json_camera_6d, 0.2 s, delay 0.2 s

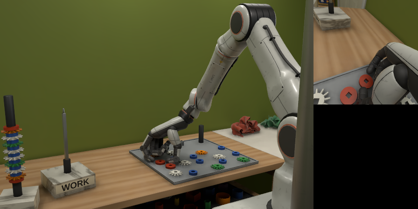R 12 225 1185, -9 98 -15, -95 -5 30, 24, tips 23 35 154, 24 99 156, 9 62 106, -14 57 94, -30 56 85. Base. Camera 448, -1 -98 -19
{"arm": {"position": [0.012, 0.225, 1.185], "rotation": [-0.287, -0.169, -0.943, -0.953, -0.046, 0.299], "gripper": 0.024, "thumb": [0.023, 0.035, 0.154], "index": [0.024, 0.099, 0.156], "middle": [0.009, 0.062, 0.106], "ring": [-0.014, 0.057, 0.094], "little": [-0.030, 0.056, 0.085]}, "base": [0.000, 0.000, 0.000]}

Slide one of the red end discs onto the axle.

{"arm": {"position": [0.012, 0.226, 1.185], "rotation": [-0.288, -0.167, -0.943, -0.953, -0.047, 0.300], "gripper": 0.016, "thumb": [0.024, 0.040, 0.154], "index": [0.024, 0.091, 0.155], "middle": [0.009, 0.062, 0.102], "ring": [-0.014, 0.057, 0.091], "little": [-0.030, 0.056, 0.082]}, "base": [0.000, 0.000, 0.000]}
